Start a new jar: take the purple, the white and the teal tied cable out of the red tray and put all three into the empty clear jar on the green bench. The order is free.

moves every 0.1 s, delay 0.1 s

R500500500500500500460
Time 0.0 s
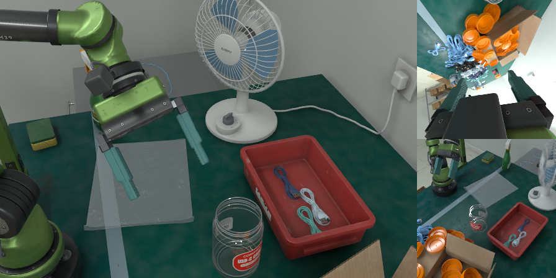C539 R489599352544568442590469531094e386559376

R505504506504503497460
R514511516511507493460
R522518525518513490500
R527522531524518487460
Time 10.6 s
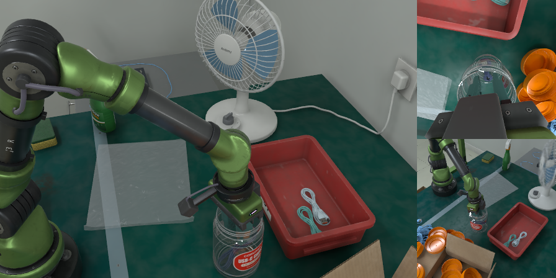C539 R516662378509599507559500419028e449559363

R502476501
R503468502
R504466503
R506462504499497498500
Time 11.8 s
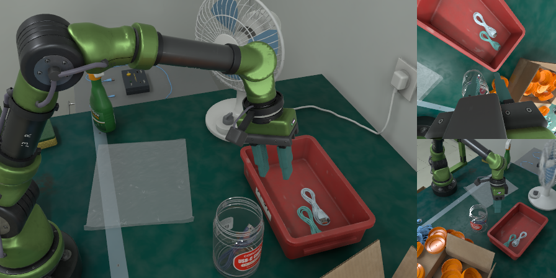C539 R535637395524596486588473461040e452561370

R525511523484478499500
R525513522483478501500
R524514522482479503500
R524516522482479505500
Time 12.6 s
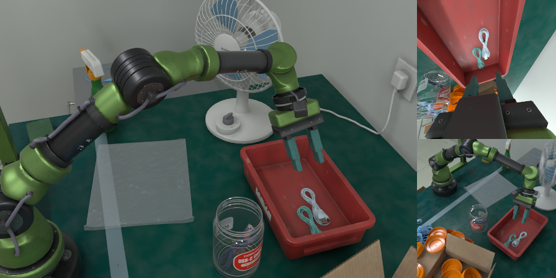C539 R557651414531585457593483534039e475584393

R515521514490490505500
R509512507495495502500
R503504503498498500500
hold
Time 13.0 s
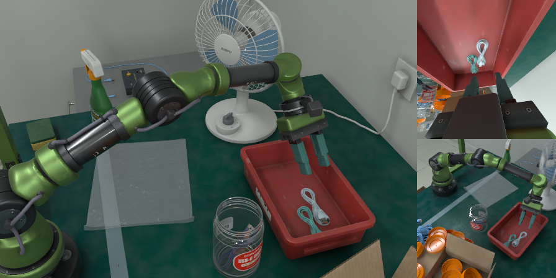C539 R562659418531581450588494546039e480600403

hold
hold
hold
R501511500500499501500
R501522500499498503500
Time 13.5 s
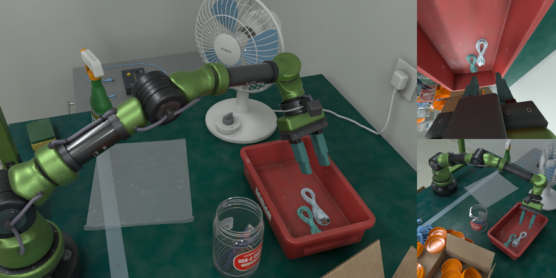C539 R562659419532581450588494547039e480600403

R502531500498498503500
R502534501498498503500
R501533501
R501530501500499501500
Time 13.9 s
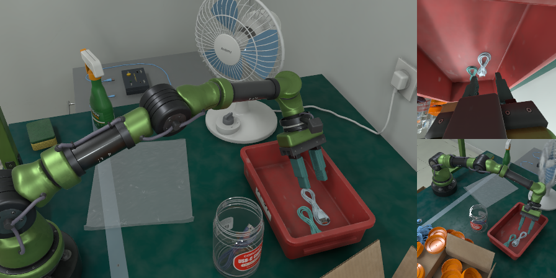C539 R562672419529581449587499549039e483608405

R501523501
R500517500
R500508500
hold
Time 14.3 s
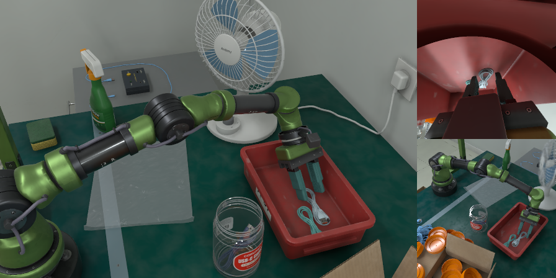C539 R563681419530581449587500550040e484613406

R500501500
hold
R500501500500500501496
hold
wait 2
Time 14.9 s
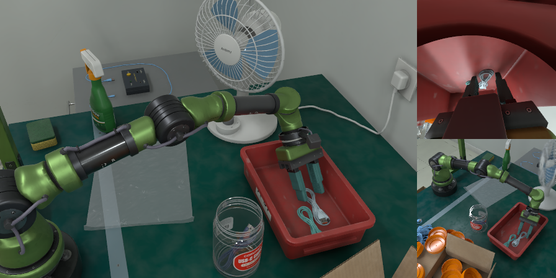C539 R563681419529581449587500550039e484614406

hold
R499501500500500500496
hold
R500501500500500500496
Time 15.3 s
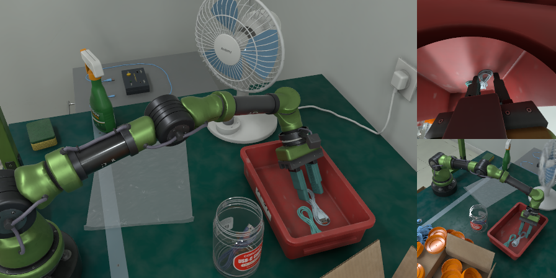C539 R563681419529581449587500550032e484614406

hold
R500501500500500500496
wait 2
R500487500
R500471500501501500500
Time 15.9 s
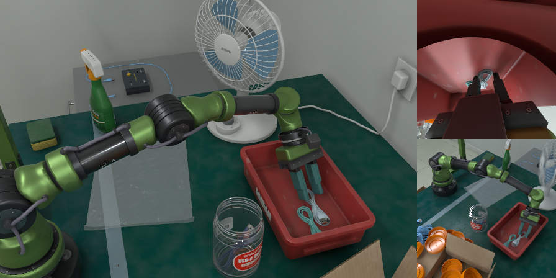C539 R563681419529581449587500550031e484614406

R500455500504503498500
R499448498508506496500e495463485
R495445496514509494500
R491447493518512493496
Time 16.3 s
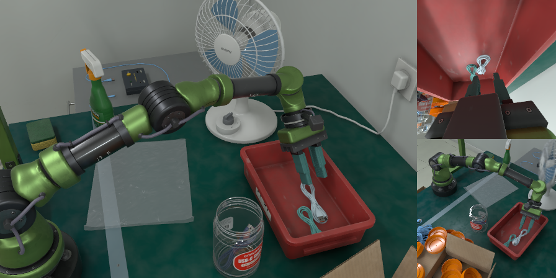C539 R562664419529583453589494546028e482603403

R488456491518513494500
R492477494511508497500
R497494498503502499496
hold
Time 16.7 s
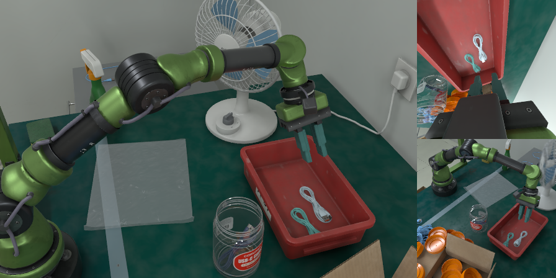C539 R559647416531590468593478529024e477585391

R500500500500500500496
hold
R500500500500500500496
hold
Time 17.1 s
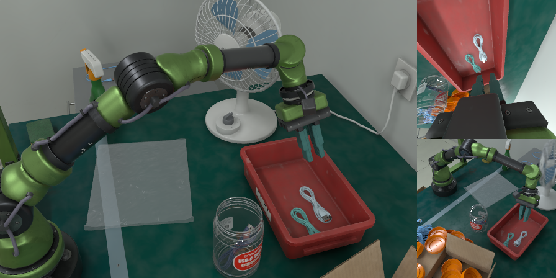C539 R558647416531590468593478529016e477585391

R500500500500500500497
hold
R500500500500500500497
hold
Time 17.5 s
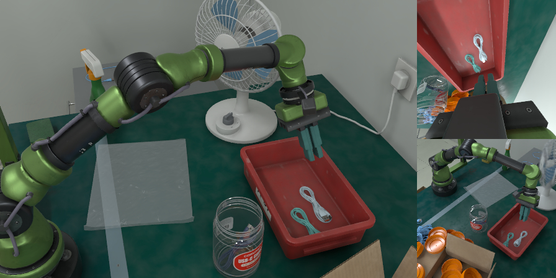C539 R558647416531590468593478529008e477585391

R500501499499500500538
R498505494496499501500
R496511489491497501500
R495514486487495502500
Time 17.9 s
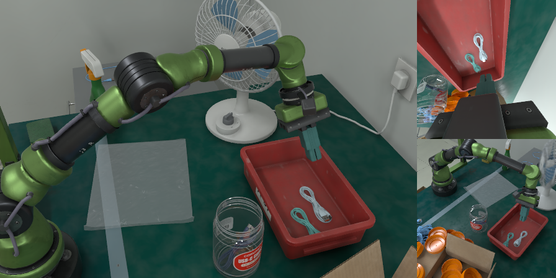C539 R558648415531589466593479530005e477585392

R495514485484494502500
R495514483483495503500
R495514484483495503500
R495513486486496503500
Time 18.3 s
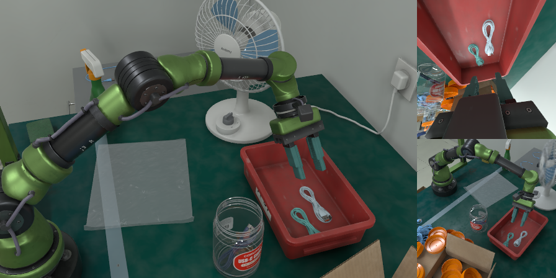C539 R556654409531581450591490540039e476587395

R496511488489497502500
R498506493
R499503497498500501500
hold
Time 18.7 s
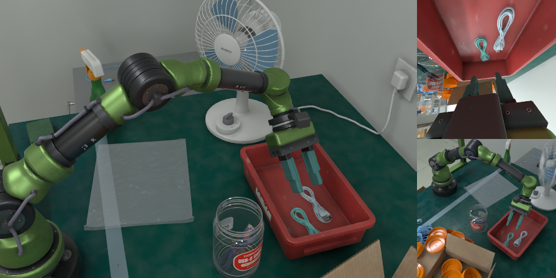C539 R554658404531573439589500545039e476589398

hold
hold
R500510500
R500522500
R499531499
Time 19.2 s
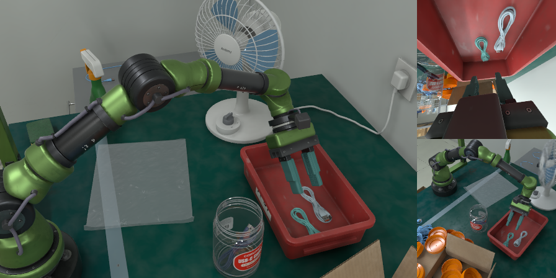C539 R554660404531573439589500545039e477589398

R500533500
R500533500
R500530500
R500524500
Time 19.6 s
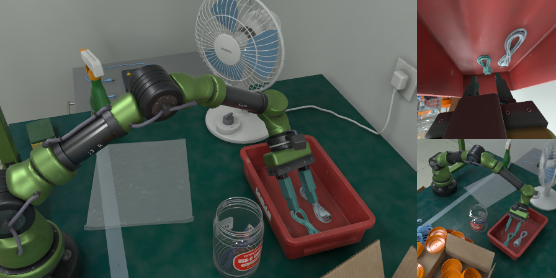C539 R554673403530573439589500545039e480596399

R500516500501500499500
R500508500
R500503500500500500500
hold
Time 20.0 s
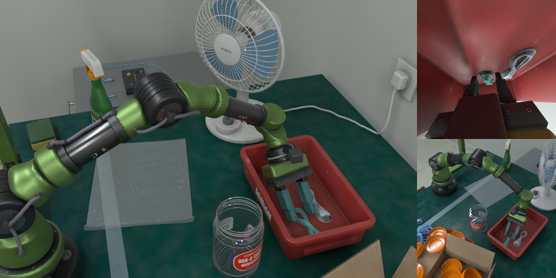C539 R554680403531573439590499545039e481599400

hold
R500502500500500500496
hold
hold
hold
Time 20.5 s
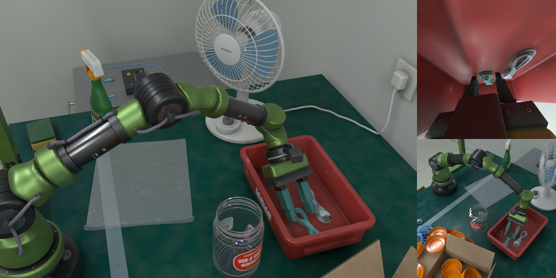C539 R554680403531573439590500544036e482599400

R500502500501500500496
hold
R500502500500500500496
hold
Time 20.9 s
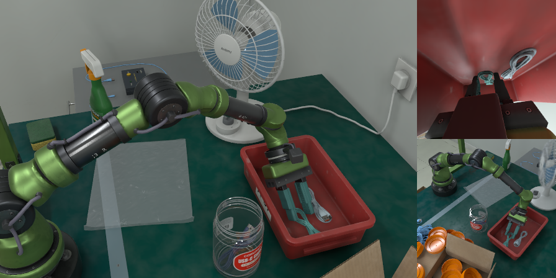C539 R554681403530573439590500544032e482599400

R500502500500499500496
hold
R500502500501500500500
hold
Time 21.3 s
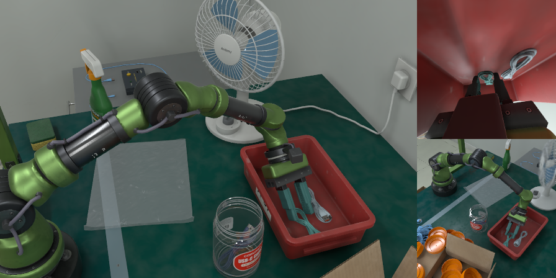C539 R554680403531573439589500545032e481599400

hold
R500488502e499494496
R499472504501500500500
R498456504505504497500
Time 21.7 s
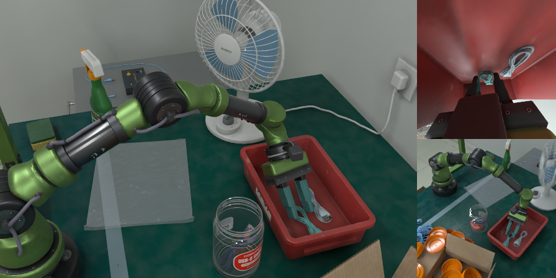C539 R554677404531573439589499545032e481598399

R496451505511509495500
R496451504516513492505
R495455503519516491500
R492460500520518492500
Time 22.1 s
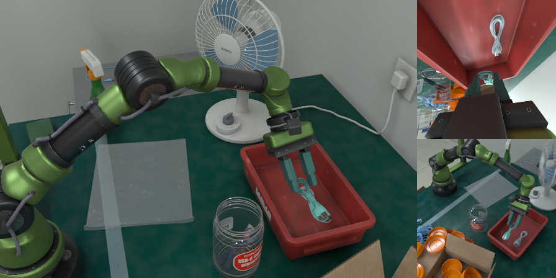C539 R552657406530581449594484530031e476586395

R491464498520519493500
R489469495520519494496
R493481495513512497500
R497493498504504499496
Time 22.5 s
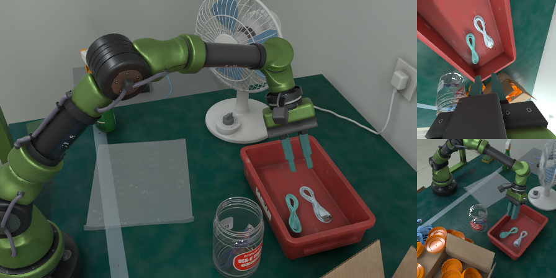C539 R548643404528590466595470498022e469574385

hold
R500500500500500500496
hold
R500501500500500500496
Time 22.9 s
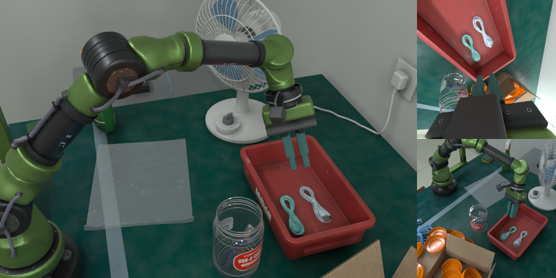C539 R548642404527590467595470496014e468573384

hold
R500500500499500500497
hold
R500500500500500500497
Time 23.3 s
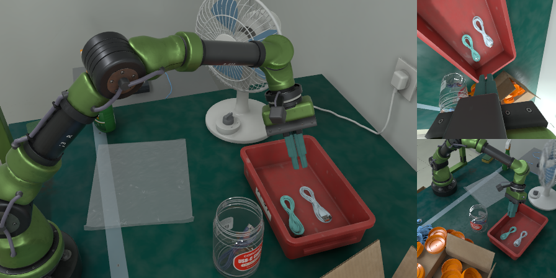C539 R548642404527590466595470496005e468573384

hold
R500500500500500500539
R500506503497499501500
R500514506492497503500
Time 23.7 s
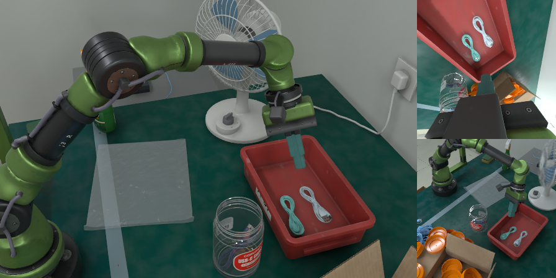C539 R548642404527590466595470496000e468573384

R500520508488496507500
R500521509485495510500
R500522509483495512500
R500521508483496513500
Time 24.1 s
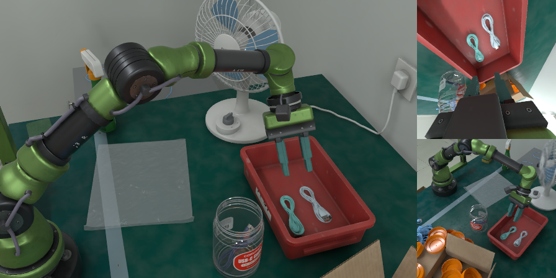C539 R548651408520585451598482507039e473581392

R500519508486497511500
R500516508490498509500
R500511505494499506500
hold
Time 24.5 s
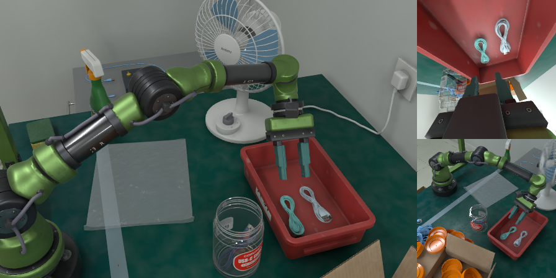C539 R548658411509577437599499513039e479599405

hold
hold
hold
R499510500
R499521500
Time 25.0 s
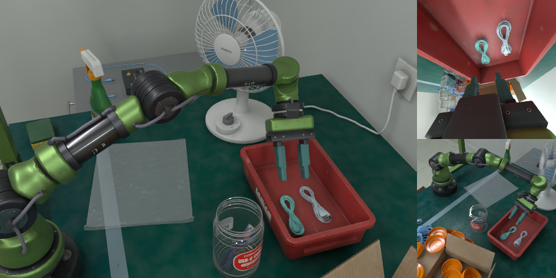C539 R548659411508577436599500513039e479601406

R499531500
R500534500
R500533500
R500529500
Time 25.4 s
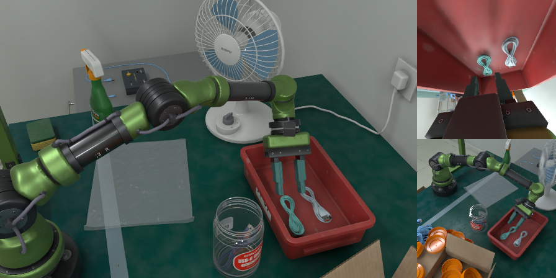C539 R548672411508576436599500513039e481606407

R500523500
R501516500
R501508500
hold
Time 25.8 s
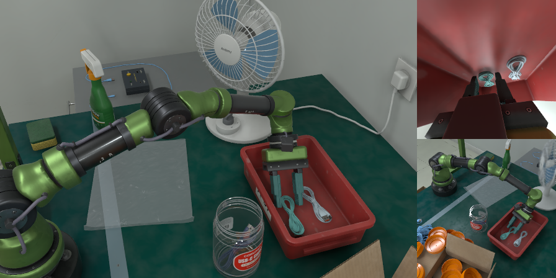C539 R548681411508576436599500513039e482611407

hold
R500501500500500500496
hold
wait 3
R500501500500499500496
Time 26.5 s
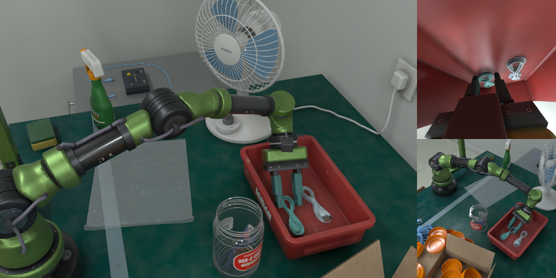C539 R548681411508576436599500513035e482611407

hold
R499501499500500500496
hold
R500501500500500500496
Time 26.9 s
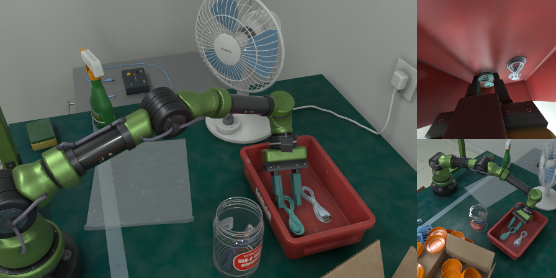C539 R548681411509576436599500513031e482611407

R500501500
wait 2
R500487500
R500471500501501499500
R500455500505503495500
R500450500510506490500e491454480
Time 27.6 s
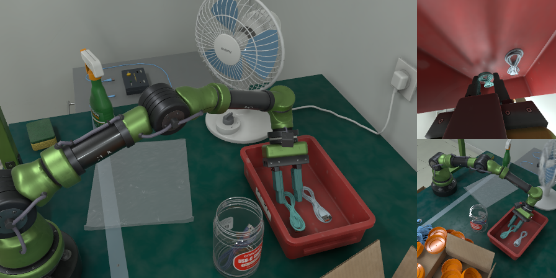C539 R548675411509577437599499513031e481607407

R499449499515509487500
R497453497518512485500
R495458495520514485500
R493461493521515487500
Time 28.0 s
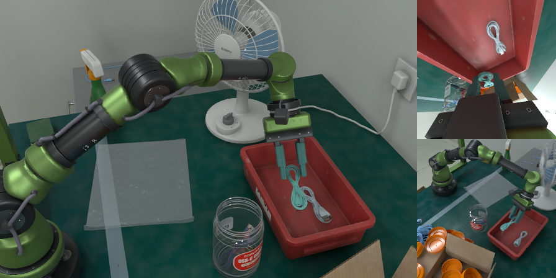C539 R547654411517586451598480498031e476586396

R490464489521516489500
R487467485521517491500
R484470482521518493500
R481473478521518495500
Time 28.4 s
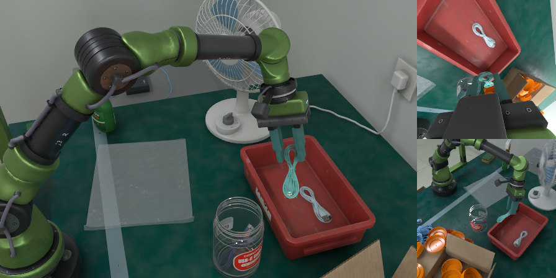C539 R543639406524594474589468468031e464569381

R479475475521519497500
R477477472521519500500
R473481468520519503500
R471487466519518505500
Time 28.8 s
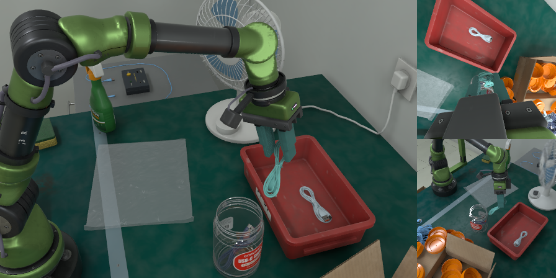C539 R534628396526597497574478436031e448559370

R475496470515514505500
R481504478510509504500
R489505488505504502500
hold
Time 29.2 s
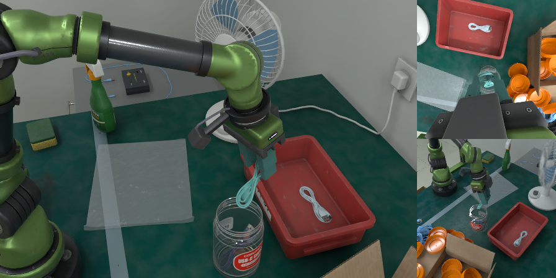C539 R524625384522597514559498420031e436555367

hold
hold
hold
R497512498499500502500
R494523496498500503500
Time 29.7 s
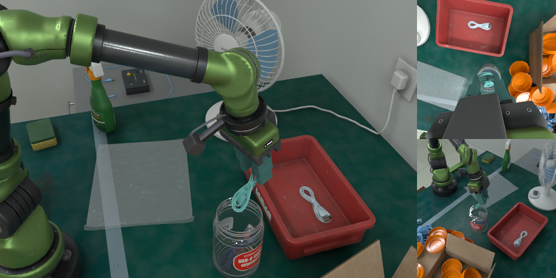C539 R523626383521597515559500419031e435554367

R493531495498500503500
R494533496499500502500
R494532496499501501500
R494529496
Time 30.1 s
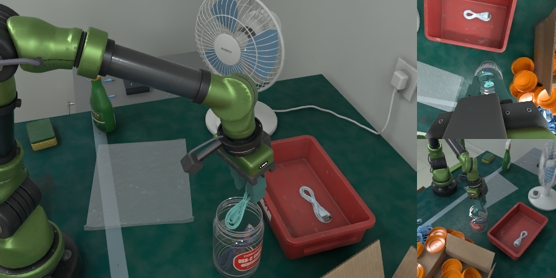C539 R520638381517598513559500419031e438555366

R495526497500500500500
R497523497
R498519498
R498516498501500499500
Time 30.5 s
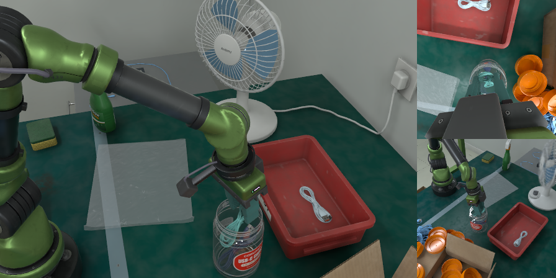C539 R518649380517598513558500419031e440556365

R498514499
R499511499501500499510
R499507500500500499505
hold
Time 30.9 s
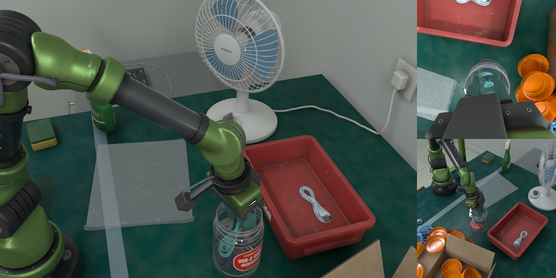C539 R518655379518597514558501419031e442557364

hold
hold
hold
hold
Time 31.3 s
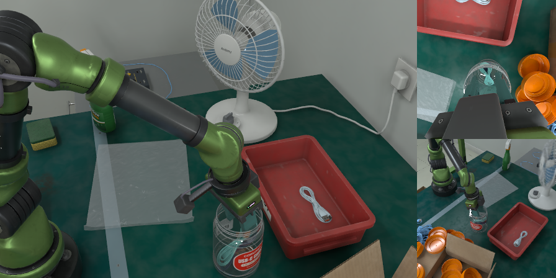C539 R518656379519597514558500419036e442557364

hold
R499487499
R499474498
R500463498498497499500
R502460501496494498503
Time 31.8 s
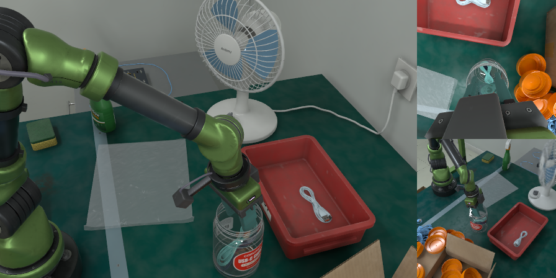C539 R517651379519597514558500419036e439556365

R513466512491487496500
R525477524486480495500
R530490530483477495500
R530500529483477496500
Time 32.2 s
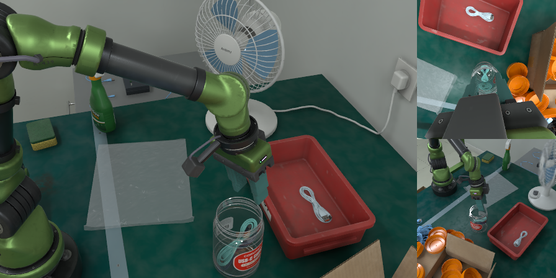C539 R523637384522597505572487432039e438555367

R529507527483478497500
R528509526482477498500e534516511
R526510525482477499500e534518514
R525510524482478500500
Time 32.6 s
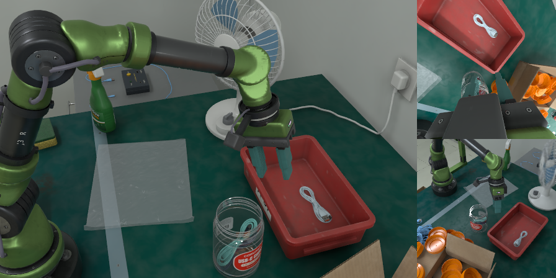C539 R535638395527596488589471465039e452561371

R525512523481478502500
R525514523481478503500
R525516524481479505500
R525518524481480506500
